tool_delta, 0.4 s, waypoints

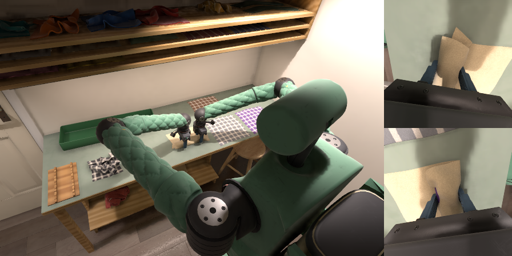R 92 1030 1017, 0 100 0, 44 0 -90, 48. L -16 1031 964, -1 100 0, -44 -1 90, 49. Base. Camera 1045, 3 68 74, 100 -4 0

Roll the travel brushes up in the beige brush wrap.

R502490459500500500500 L502511458501500500500 B500500500
